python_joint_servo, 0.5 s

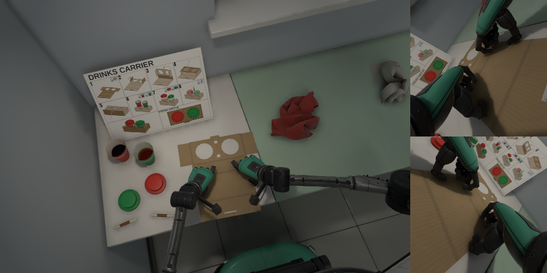R joints 54 26 -83 94 20 -50 51, 475 43 0, 7 4 -100, 85 52 8, 29, tips 16 17 107, 16 79 107, 6 43 74, -10 40 66, -21 39 60. L joints 12 38 -23 101 50 -51 -19, 479 185 0, 6 -5 -100, -77 63 -8, 30, tips 15 -16 107, 16 -78 108, 6 -44 74, -10 -40 66, -22 -39 60. Torso joints 276. Base. Camera 189 211 1035, 42 -6 -90, -25 -97 -5
right.servo_j([0.937, 0.456, -1.456, 1.643, 0.355, -0.877, 0.894])
right.gripper.move(0.029)
right.move_thumb(0.016, 0.017, 0.107)
right.move_index(0.016, 0.079, 0.107)
right.move_middle(0.006, 0.043, 0.074)
right.move_ring(-0.010, 0.040, 0.066)
right.move_little(-0.021, 0.039, 0.060)
left.servo_j([0.207, 0.662, -0.397, 1.756, 0.875, -0.894, -0.340])
left.gripper.move(0.030)
left.move_thumb(0.015, -0.016, 0.107)
left.move_index(0.016, -0.078, 0.108)
left.move_middle(0.006, -0.044, 0.074)
left.move_ring(-0.010, -0.040, 0.066)
left.move_little(-0.022, -0.039, 0.060)
torso.move(0.276)
base.move(0.000, 0.000, 0.000)

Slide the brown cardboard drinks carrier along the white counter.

right.servo_j([0.944, 0.540, -1.472, 1.686, 0.416, -0.801, 0.814])
right.gripper.move(0.033)
right.move_thumb(0.016, 0.013, 0.107)
left.servo_j([0.143, 0.632, -0.396, 1.830, 0.741, -0.888, -0.207])
left.gripper.move(0.031)
left.move_thumb(0.017, -0.014, 0.107)
left.move_ring(-0.010, -0.040, 0.065)
left.move_little(-0.021, -0.038, 0.059)
